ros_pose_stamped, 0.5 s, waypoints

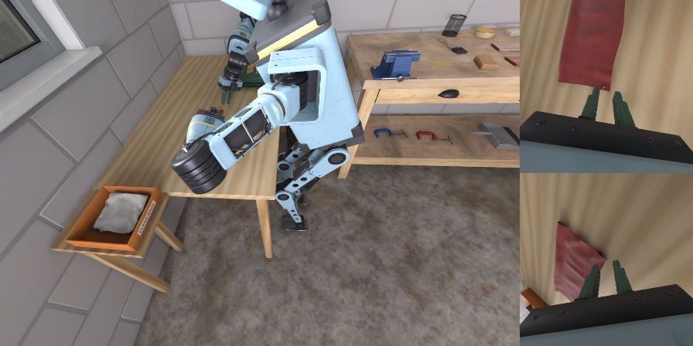R 399 -160 851, 38 24 -90, -67 -59 -44, 24. L 398 151 850, 36 -42 -84, -92 0 -39, 25. Base. Camera 55 823 1481, 13 -62 -77, -99 -11 -8
right_pose: {position: {x: 0.3986, y: -0.1597, z: 0.8512}, orientation: {x: -0.884, y: 0.408, z: -0.125, w: 0.192}}
right_gripper: {position: 0.0244}
left_pose: {position: {x: 0.3976, y: 0.1513, z: 0.8500}, orientation: {x: 0.645, y: -0.709, z: 0.286, w: 0.009}}
left_gripper: {position: 0.0249}
base: {forward: 0.0000, left: 0.0000, turn_left: 0.000}

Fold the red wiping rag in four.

right_pose: {position: {x: 0.3914, y: -0.1789, z: 0.8839}, orientation: {x: -0.889, y: 0.418, z: -0.100, w: 0.159}}
right_gripper: {position: 0.0284}
left_pose: {position: {x: 0.3936, y: 0.1482, z: 0.8842}, orientation: {x: 0.751, y: -0.627, z: 0.207, w: 0.025}}
left_gripper: {position: 0.0289}
base: {forward: 0.0000, left: -0.0003, turn_left: -0.001}
